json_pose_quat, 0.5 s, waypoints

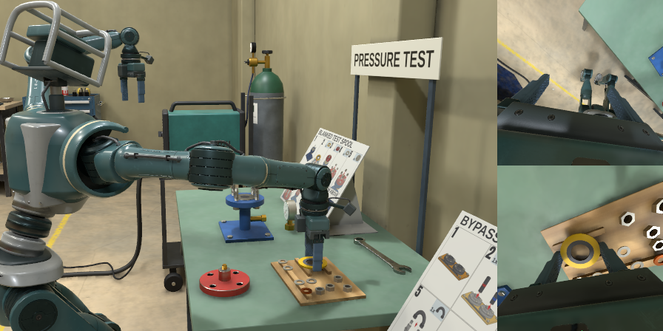R 433 -534 28, 1 0 -100, -56 -83 -1, 69. L 391 284 378, 0 0 -100, 0 -100 0, 110. Base. Camera -413 -1280 499, 64 74 -21, 76 -65 0
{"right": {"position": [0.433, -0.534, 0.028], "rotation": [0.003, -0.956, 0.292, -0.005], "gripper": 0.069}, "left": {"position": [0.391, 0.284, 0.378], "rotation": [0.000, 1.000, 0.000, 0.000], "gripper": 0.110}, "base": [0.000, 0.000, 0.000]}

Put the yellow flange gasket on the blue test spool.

{"right": {"position": [0.441, -0.481, 0.084], "rotation": [0.003, -0.957, 0.288, -0.004], "gripper": 0.063}}
